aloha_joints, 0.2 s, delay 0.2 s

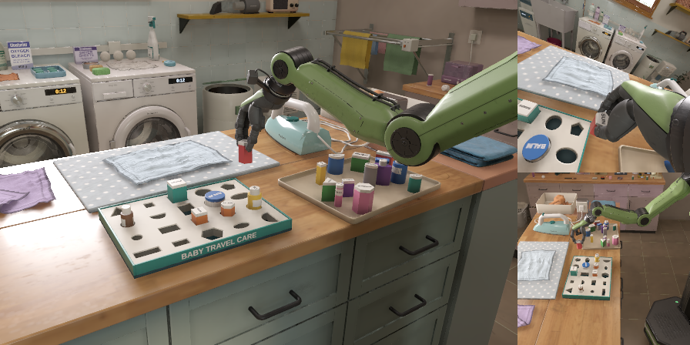R joints 44 7 68 -75 29, 714 -227 127, 8 20 -98, 88 -48 -2, 22, tips 16 28 124, 24 65 125, 6 65 125, -10 43 56. Torso joints 773. Base. Camera 97 532 467, 56 -73 -39, -79 -61 2
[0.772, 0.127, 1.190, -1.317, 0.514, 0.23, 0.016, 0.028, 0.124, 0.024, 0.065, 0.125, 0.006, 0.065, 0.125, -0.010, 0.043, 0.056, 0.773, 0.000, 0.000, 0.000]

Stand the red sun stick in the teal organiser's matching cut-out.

[0.770, 0.065, 1.021, -1.081, 0.415, 0.07, 0.016, 0.039, 0.121, 0.023, 0.059, 0.124, 0.006, 0.062, 0.124, -0.010, 0.043, 0.056, 0.773, 0.000, 0.000, 0.000]
